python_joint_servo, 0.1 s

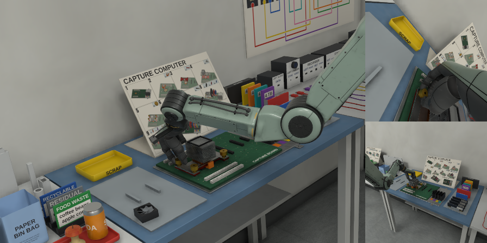R joints -28 31 70 -35 -80 33, 707 206 849, -5 -29 -96, 98 -18 0, 9, tips 14 41 147, 32 74 150, 8 65 147, -13 52 67. Torso joints 658. Base. Camera -389 1007 1493, 74 -56 -36, -63 -76 -11
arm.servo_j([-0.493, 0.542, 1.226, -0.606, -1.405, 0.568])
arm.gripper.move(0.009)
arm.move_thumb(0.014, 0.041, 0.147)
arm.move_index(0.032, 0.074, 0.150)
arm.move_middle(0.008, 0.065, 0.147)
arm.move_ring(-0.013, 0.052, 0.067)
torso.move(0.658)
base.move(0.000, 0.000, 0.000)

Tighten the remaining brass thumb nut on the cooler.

arm.servo_j([-0.493, 0.540, 1.234, -0.594, -1.397, 0.537])
arm.gripper.move(0.011)
arm.move_thumb(0.015, 0.041, 0.147)
arm.move_index(0.033, 0.074, 0.150)
